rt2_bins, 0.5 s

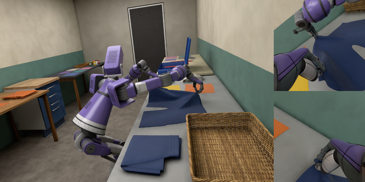R 733 -317 81, -1 0 -100, 57 -82 -1, 0, tips 15 40 123, 22 54 125, 4 54 125, -13 49 122. L 511 -21 143, 0 0 -100, -68 73 0, 0, tips 13 -46 122, 28 -50 124, 4 -57 126, -12 -48 122. Base. Camera -531 -1358 608, 51 81 -28, 82 -56 -12

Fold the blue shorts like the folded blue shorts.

0 127 124 138 128 128 131 255 128 128 128 128 128 128 128 128 128 128 128 128 118 113 151 128 128 132 255 128 128 128 128 128 128 128 128 128 128 128 128 128 128 128
